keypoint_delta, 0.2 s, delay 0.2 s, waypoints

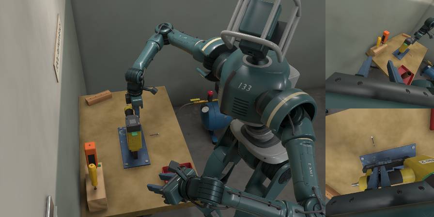R -128 994 1257, 1 100 0, 20 0 -98, 8. L -25 814 702, -67 49 57, 64 -1 76, 44. Base. Camera 1147, -1 61 79, 100 1 0

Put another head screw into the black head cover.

R490465497501499493498499507 L500500500 B500501500
